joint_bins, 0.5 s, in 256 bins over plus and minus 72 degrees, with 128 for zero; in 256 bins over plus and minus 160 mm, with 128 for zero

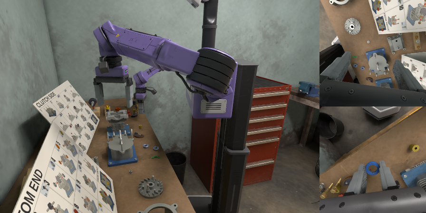R joints 92 65 76 126 -69 -95 96, 400 -221 74, 0 0 -100, 10 99 0, 31. L joints 152 69 50 112 -21 -126 -18, 419 330 318, 0 0 -100, 99 -17 0, 94. Torso joints 785. Base. Camera 248 964 534, 3 -94 -34, -100 -3 -1

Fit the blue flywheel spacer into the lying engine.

143 129 132 129 150 113 133 0 128 128 128 128 128 128 128 255 129 128 128 128
